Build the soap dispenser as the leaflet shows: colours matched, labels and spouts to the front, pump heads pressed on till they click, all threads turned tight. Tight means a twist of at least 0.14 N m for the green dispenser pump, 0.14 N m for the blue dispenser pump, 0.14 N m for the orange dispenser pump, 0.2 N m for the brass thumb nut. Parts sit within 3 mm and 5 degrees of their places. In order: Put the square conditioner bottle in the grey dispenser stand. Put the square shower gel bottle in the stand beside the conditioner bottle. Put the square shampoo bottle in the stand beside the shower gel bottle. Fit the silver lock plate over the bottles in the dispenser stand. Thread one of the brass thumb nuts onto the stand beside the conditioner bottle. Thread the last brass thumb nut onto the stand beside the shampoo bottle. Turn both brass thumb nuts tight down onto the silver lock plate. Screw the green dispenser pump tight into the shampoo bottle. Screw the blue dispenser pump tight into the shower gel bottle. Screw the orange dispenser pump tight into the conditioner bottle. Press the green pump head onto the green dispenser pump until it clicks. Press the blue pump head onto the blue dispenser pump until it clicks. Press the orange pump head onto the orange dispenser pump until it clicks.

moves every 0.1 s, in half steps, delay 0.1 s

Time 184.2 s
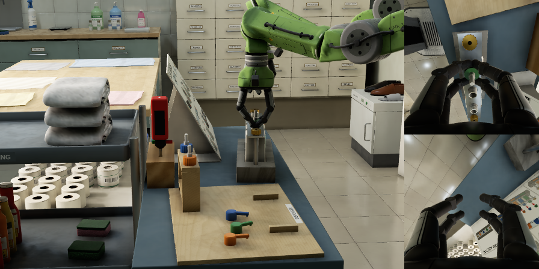C515 R544588724500600500430500428030t519477646i518523647m482523647r482477647e601545677 L533593632500600500403500524000t519506645i518493645m482492644r482508645e592536581

L501502497500618500500
L501502497500618500500
L504502498500618500500
L503502497500618500500
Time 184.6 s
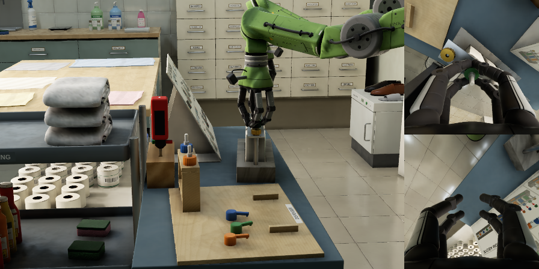C515 R544588724500600500430500428030t519477646i518523647m482523647r482477647e601545677 L533594632500600500455500589000t519506645i518493645m482492644r482508645e591533581

L501502497500618500500
L501502497500618500500
L503502497500618500500
L503502497500618500500
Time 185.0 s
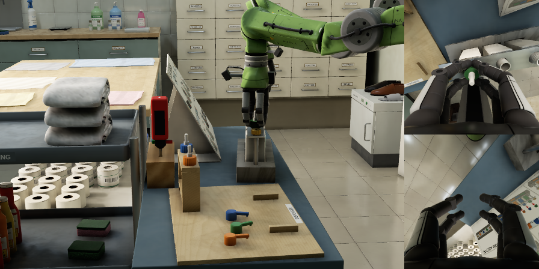C515 R544588724500600500430500428030t519477646i518523647m482523647r482477647e601545677 L533594632500600500538500592000t519506645i518493645m482492644r482508645e592530581

L504502498500616500500
L503502497500618500500
L503502497500610500500
L503502497500570500500
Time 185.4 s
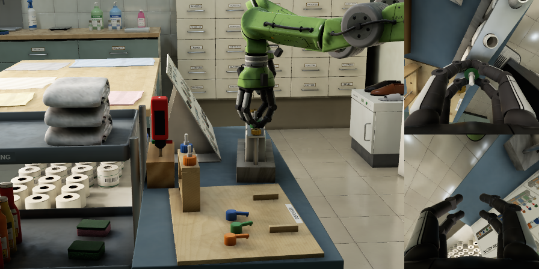C515 R544588724500600500430500428030t519477646i518523647m482523647r482477647e601545677 L533594632500600500595500532000t519506645i518493645m482492644r482508645e592527581

L503502497500528500500
hold
hold
L501498497500500500500
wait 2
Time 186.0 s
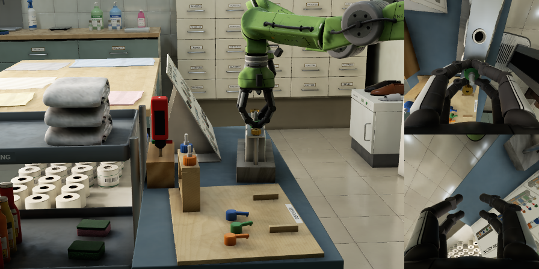C515 R544588724500600500430500428030t519477646i518523647m482523647r482477647e601546677 L533594632500600500599500511000t519506645i518493645m482492644r482508645e592526581

hold
Lt499491496r500483492
Lt499494497i500512494m500510495r500487494
Lt499503500i500500498m500500499r500499498
Lt499511502i500490501m500491502r500509501
Lt499512502i500488502m500489502r500510502
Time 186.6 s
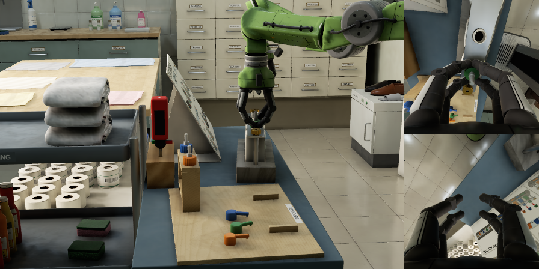C515 R544588724500600500430500428030t519477646i518523647m482523647r482477647e601545677 L533594632500600500599500511000t519508645i518492645m482491645r482510645e592526581

Lt500511502i500487502m500489502r500511502
Lt500504500i500493501m500494501r500505501
Li500498500m500499500r500501500
L502500499500496500500t500499500i500501500
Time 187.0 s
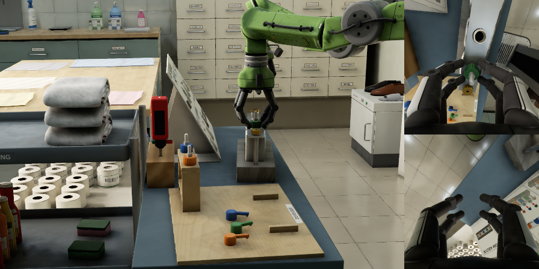C515 R544588724500600500430500428030t519477646i518523647m482523647r482477647e601545677 L533594632500600500599500511025t518520647i518480647m482480647r482520647e592526581

L504500498500462500500
L503500497500418500500
L503500497500392500500
L501500497500388500500
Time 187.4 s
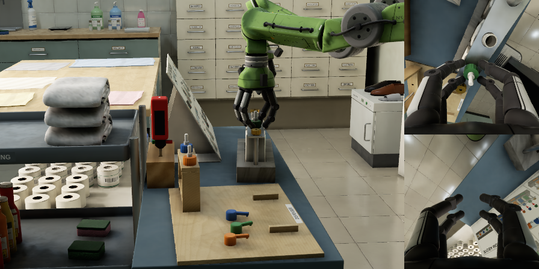C515 R544588724500600500430500428030t519477646i518523647m482523647r482477647e601545677 L533594632500600500588500548023t518519647i518481647m482481646r482519647e592527581

L501500497500388500500
L501498497500386500500
L501498497500386500500
L504498498500388500500
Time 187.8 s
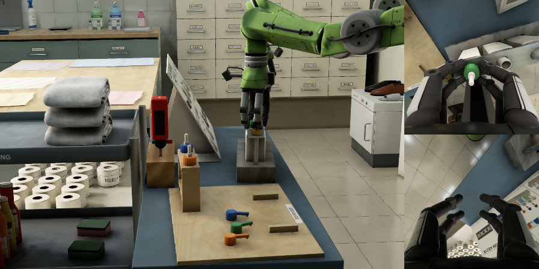C515 R544588724500600500430500428030t519477646i518523647m482523647r482477647e601545677 L533594632500600500524500597023t518519647i518481647m482481646r482519647e592531581

L504498498500388500500
L502498499500386500500
L501500497500386500500
L501500497500386500500e498510501
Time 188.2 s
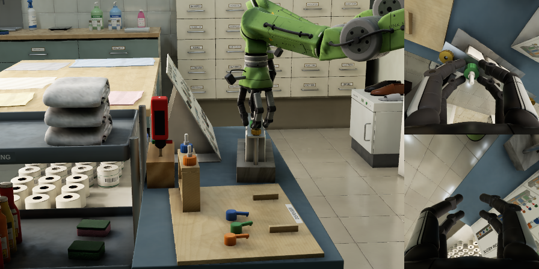C515 R544588724500600500430500428030t519477646i518523647m482523647r482477647e601545677 L533594632500600500445500583023t518519647i518481647m482481646r482519647e591534581

L501498497500388500500
L501496497500388500500
L502498499500386500500
L502500499500386500500
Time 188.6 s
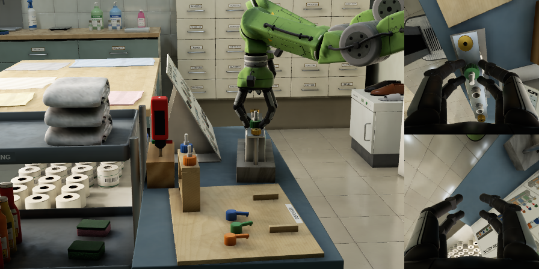C515 R544588724500600500430500428030t519477646i518523647m482523647r482477647e601545677 L533594632500600500401500516023t518519647i518481647m482481646r482519647e591537581

L504500498500388500500
L501498497500388500500
L501498497500386500500
L501498497500386500500
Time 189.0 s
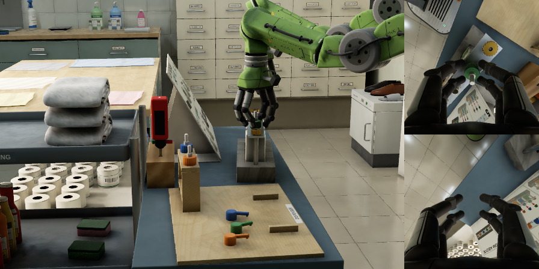C515 R544588724500600500430500428030t519477646i518523647m482523647r482477647e601545677 L533594632500600500421500438023t518519647i518481647m482481646r482519647e591541581

L502498499500386500500
L503498497500386500500
L503498497500386500500e498508501
L501498497500388500500
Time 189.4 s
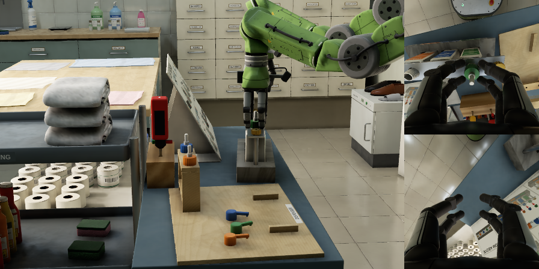C515 R544588724500600500430500428030t519477646i518523647m482523647r482477647e601545677 L533593632500600500493500400023t518519647i518481647m482481646r482519647e591544581

L502498499500388500500
L504500498502388499500
L501498497500388500500
L501498497500386500500
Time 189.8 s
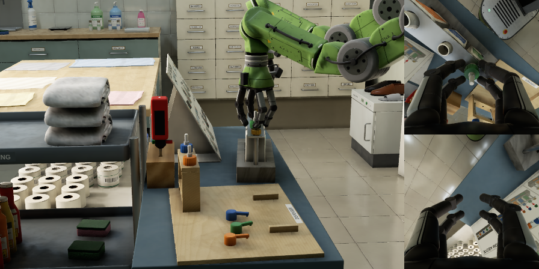C515 R544588724500600500430500428030t519477646i518523647m482523647r482477647e601545677 L534594632500600500568500427023t518519647i518481647m482481646r482519647e590546582

L502498499500386500500
L503500497500390500500
L501498497501424502500
L501498497501468502500
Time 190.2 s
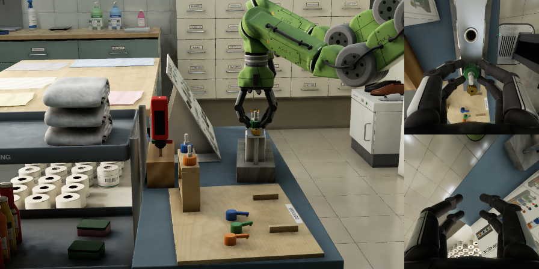C515 R544588724500600500430500428030t519477646i518523647m482523647r482477647e601545677 L533593632500600500600500498023t518519647i518481647m482481646r482519647e590549582

hold
hold
L502498499500500500500t500495500i500505500m500504500r500495500
Lt500494500
Lt500494500i500506500m500504500r500495500
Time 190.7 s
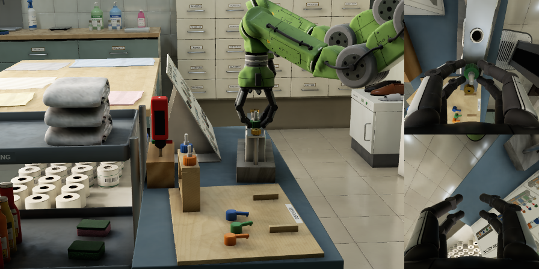C515 R544588724500600500430500428030t519477646i518523647m482523647r482477647e601545677 L533593632500600500600500505018t518516647i518483647m482483646r482517647e590549582

Lt500494500i500506500m500505500r500494500
Lt500494500i500506500r500495500
Lt500494500i500506500m500505500r500494500
Lt500494500i500506500m500499500r500499500
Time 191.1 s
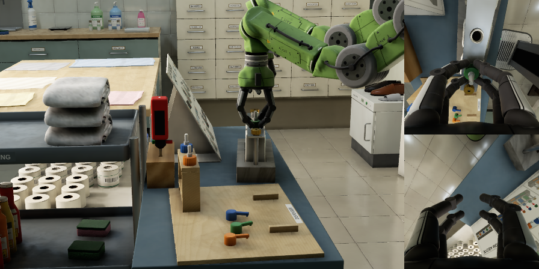C515 R544588724500600500430500428030t519477646i518523647m482523647r482477647e601545677 L533593632500600500600500505004t518509647i518489647m482486647r482512647e590549582

Lt500495498i500507497m500507498r500492497
Lt500491495i500514493m500514494r500485493
Lt500490494i500517491m500518492r500482491
L501498497500518500500t500490494
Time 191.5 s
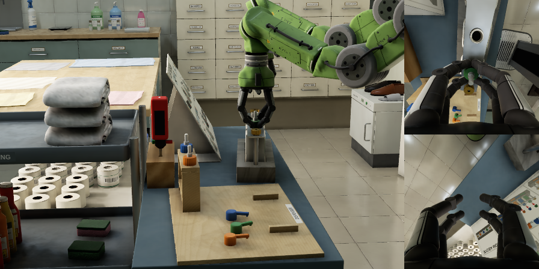C515 R544588724500600500430500428030t519477646i518523647m482523647r482477647e601545677 L533593632500600500600500505000t519506646i518492646m482489646r482509646e590549582

L503498497500560500500t500489494i500518491m500517492r500481491
L503498497500594500500
Re498502501 L501498497500610500500t499489495m500518492e501482497
L501498497500612500500t499488494i500519490m500519491r500480490
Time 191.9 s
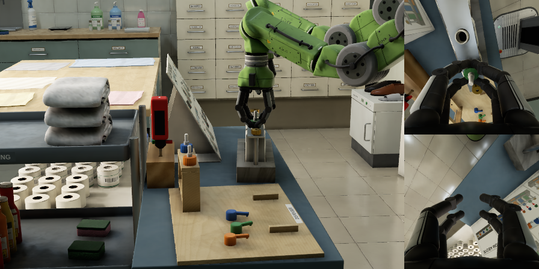C515 R544588724500600500430500428030t519477646i518523647m482523647r482477647e601545677 L533593632500600500591500458000t519505645i518493646m482491646r482509646e590549582

L501498497500614500500
L501498497500612500500
L501498497500612500500
L502498499500612500500
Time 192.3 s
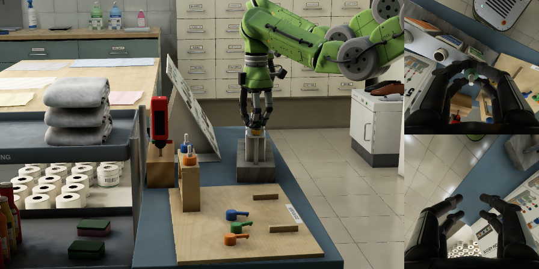C515 R544588724500600500430500428030t519477646i518523647m482523647r482477647e601546677 L533594632500600500531500405000t519504646i518493646m482491645r482509646e591545582

L502498499500612500500
L502498499500614500500
L501498497500614500500
L502498499502612499500
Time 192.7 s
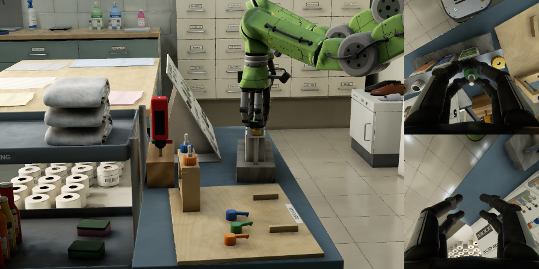C515 R544588724500600500430500428030t519477646i518523647m482523647r482477647e601546677 L533594632500600500451500413000t519505646i518493646m482491645r482509646e591543582

L502498499502612499500
L501498497501612502500
L501498497501612502500
L504498498500614500500
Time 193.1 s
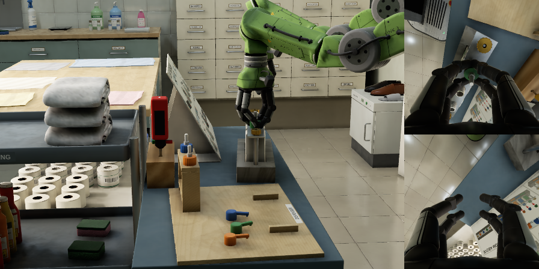C515 R544588724500600500430500428030t519477646i518523647m482523647r482477647e601546677 L533594632500600500403500476000t519504645i518493646m482491645r482509646e591541581

L504498498500614500500
L504498498500612500500
L501498497501612502500
L501498497500612500500
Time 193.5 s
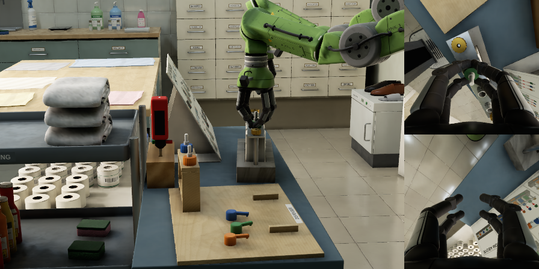C515 R544588724500600500430500428030t519477646i518523647m482523647r482477647e601546677 L533594632500600499417501555000t519504645i518493646m482491645r482509646e591538581

L501498497500612500500
L502498499500614500500
L501498497500612500500
L503498497502612499500
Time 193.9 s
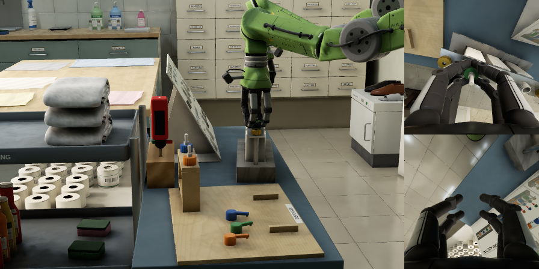C515 R544588724500600500430500428030t519477646i518523647m482523647r482477647e601546677 L533594632500600499484501599000t519504645i518493646m482492645r482509646e591535581

L503498497502612499500
L501498497501612502500
L502498499501614502500
L502498499500614500500
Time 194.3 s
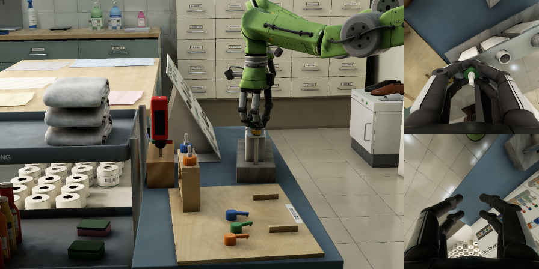C515 R544588724500600500430500428030t519477646i518523647m482523647r482477647e601546677 L533594632500600500561500579000t519504646i518493646m482492645r482509646e592532581

L501498497500614500500
L501498497500596500500
L501498497500554500500
hold
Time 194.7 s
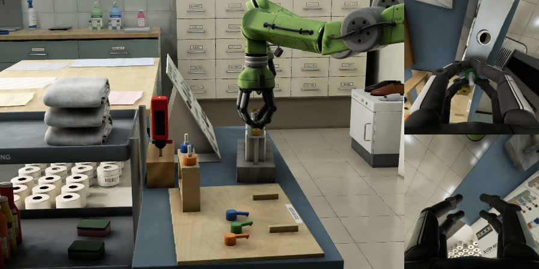C515 R544588724500600500430500428030t519477646i518523647m482523647r482477647e601546677 L533594632500600500598500518000t519504645i518493646m482492645r482509646e592529581

Lt499490495i500517492m500515493r500482492
Lt499489495i500518491m500516492r500481491
Lt499488494i500519490m500517491r500480490
Lm500517492
Lt499493496i500514493m500513494r500485493
Lt499504499i500501497m500501498r500497497
Lt499513501i500490500m500492501r500508500
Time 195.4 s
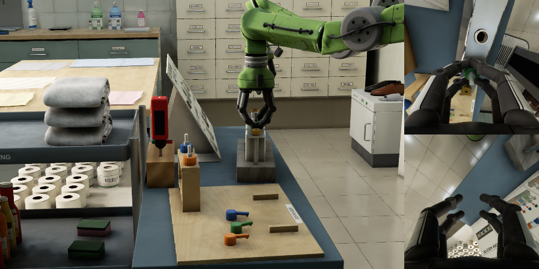C515 R544588724500600500430500428030t519477646i518523647m482523647r482477647e601546677 L533594632500600500599500516000t519505646i518493646m482491646r482509646e592529581

Lt499514501i500488501m500490501r500509500
Lt499512502i500488502m500489502r500509501
Lt500505501i500494501m500494501r500505501
Lt500501500i500499500m500498500r500501500
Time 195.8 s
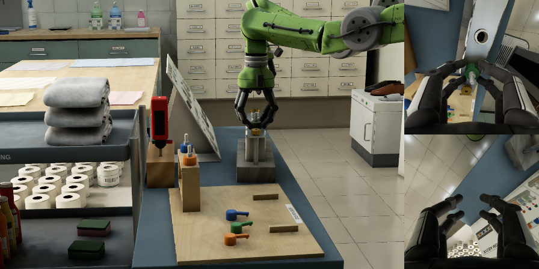C515 R544588724500600500430500428030t519477646i518523647m482523647r482477647e601546677 L533594632500600500599500516023t518520647i518481647m482481647r482519646e592529581

L504500498500498500500t500499500m500501500
L504500498500464500500
L501500497500422500500t500499500
L501498497501398502500
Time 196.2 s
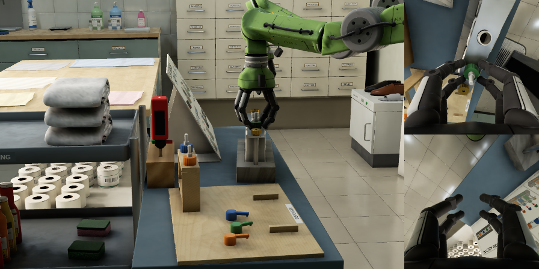C515 R544588724500600500430500428030t519477646i518523647m482523647r482477647e601546677 L534594632500600500594500533023t518520647i518481647m482481647r482519646e592529581

L501498497501394502500
L501498497500392500500
L501498497500394500500
L502498499500426500500
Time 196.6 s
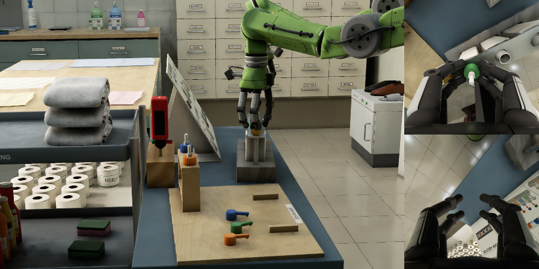C515 R544588724500600500430500428030t519477646i518523647m482523647r482477647e601546677 L533594632500600500544500590023t518519647i518481647m482481647r482519646e592533581

L504500498500470500500
hold
hold
Lt500497500i500502500m500502500r500499500
Lt500494500i500505500m500506500r500496500
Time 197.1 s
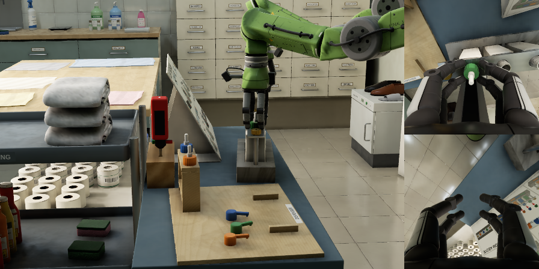C515 R544588724500600500430500428030t519477646i518523647m482523647r482477647e601546677 L533594632500600499522500598023t518519647i518481647m482481647r482519646e592534581

Lt500494500
Lt500494500i500505500m500506500r500495500
Lt500494500i500505500m500506500r500495500
L501498497t500494500i500505500m500506500r500495500
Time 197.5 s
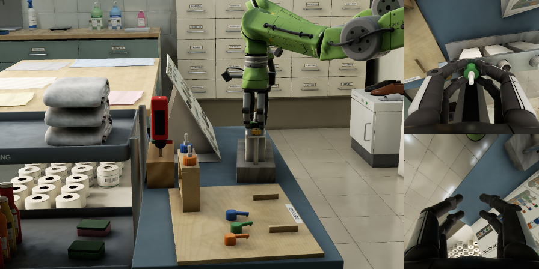C515 R544588724500600500430500428030t519477646i518523647m482523647r482477647e601546677 L533594632500600499522501597011t518512647i518485647m482487647r482515646e592534581

Lt500499499i500505500m500501499r500495500
Li500503500r500495500
Lt500495499i500504499m500506498r500497499
Lt500489496i500511495m500514495r500490495
